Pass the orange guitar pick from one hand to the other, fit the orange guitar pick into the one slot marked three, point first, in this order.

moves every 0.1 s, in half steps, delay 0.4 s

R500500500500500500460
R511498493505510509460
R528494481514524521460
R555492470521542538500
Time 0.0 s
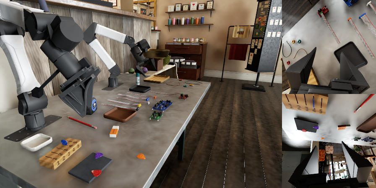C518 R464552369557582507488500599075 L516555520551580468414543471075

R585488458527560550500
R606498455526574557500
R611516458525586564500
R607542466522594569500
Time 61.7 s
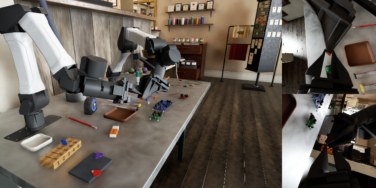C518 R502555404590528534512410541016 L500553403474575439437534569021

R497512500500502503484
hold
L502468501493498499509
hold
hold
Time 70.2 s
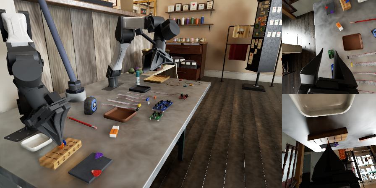C518 R447573358560579485528497596000 L507532420487577438435541564036

R502506504
hold
R500512503500498500500
R497518503500496503500
R494524501499498504500
R492528501
R490528500499498507500
R490524500
R493520499
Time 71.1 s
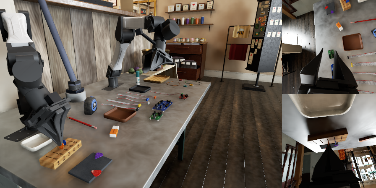C518 R447573358560579485528497596000 L507532420487577438435541564036

hold
hold
R496512502500500503516
R497506503500500500500
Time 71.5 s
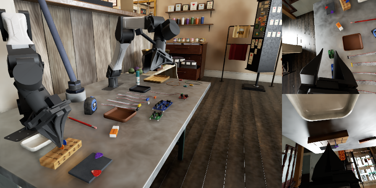C518 R447574358559579486527497596000 L507532420487577438435541564036

hold
R499496502
R497470500498500499500
R494436498
R486398502497498497500
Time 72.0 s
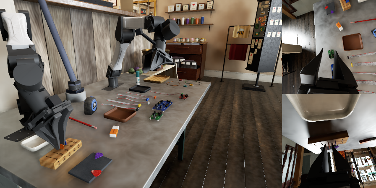C518 R447575358559580486527497596016 L507532420487577438435541564036

R476366504
R465360508
R454378522
R451414535509494502500
R456446542
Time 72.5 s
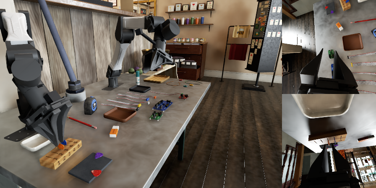C518 R446570358559579485528498596016 L507532420487577438435541564036

R469468539
hold
hold
hold
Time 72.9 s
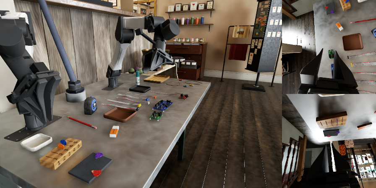C518 R442552356561577480530502595016 L507532420487577438435541564036

hold
hold
hold
hold
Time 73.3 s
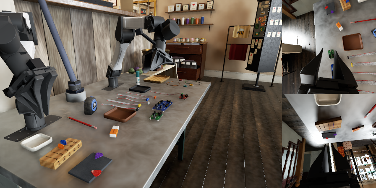C518 R439551360559579485528498596016 L507532420487577438435541564036

hold
hold
hold
hold
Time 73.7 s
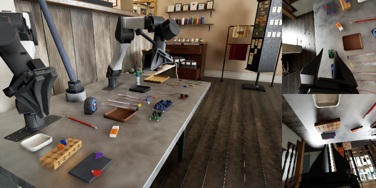C518 R439551360559580486527497596016 L507532420487577438435541564036

hold
hold
hold
hold
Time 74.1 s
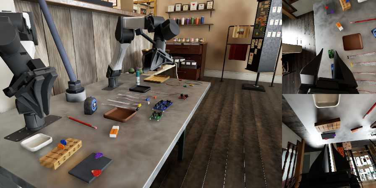C518 R439551360559580486527497596016 L507532420487577438435541564036

hold
hold
hold
hold
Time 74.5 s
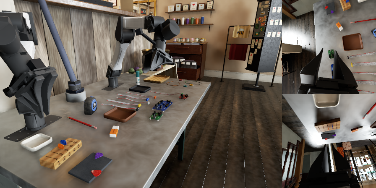C518 R439551360559580486527497596016 L507532420487577438435541564036

done
